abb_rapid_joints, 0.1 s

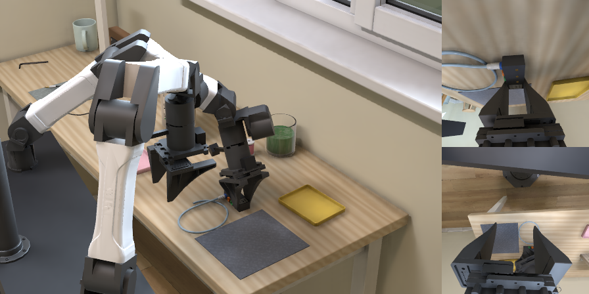R joints 45 22 89 70 90 46, 272 -42 171, -1 -1 -100, 1 100 -1, 75. L joints 28 55 71 39 68 -54, 496 32 14, 5 -44 -90, 100 8 1, 29. Camera -184 -1215 1008, 39 77 -51, 89 -45 -1
T_ROB_R: MoveAbsJ [45.1,21.5,89.3,70.2,89.9,45.7], vmax, fine, tool0;
T_ROB_R: g_MoveTo 75.0;
T_ROB_L: MoveAbsJ [28.2,54.9,70.7,38.9,68.5,-54.3], vmax, fine, tool0;
T_ROB_L: g_MoveTo 29.4;

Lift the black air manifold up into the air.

T_ROB_L: MoveAbsJ [28.2,54.9,70.7,38.7,68.4,-54.3], vmax, fine, tool0;
T_ROB_L: g_MoveTo 42.9;
